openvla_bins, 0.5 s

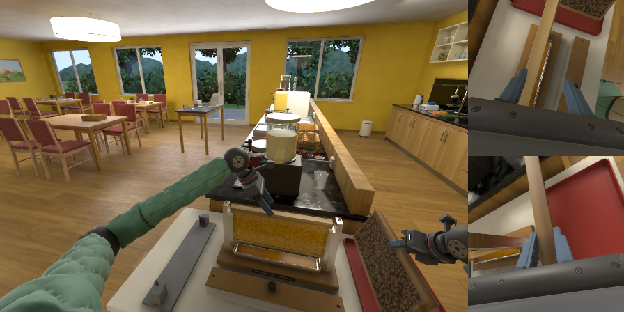R 525 288 661, -7 41 91, 91 40 -11, 25. L 128 179 740, 57 79 20, -19 36 -91, 60. Camera 1488, 0 -93 -37

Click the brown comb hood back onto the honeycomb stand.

129 128 127 128 128 128 0 117 163 54 129 75 108 139
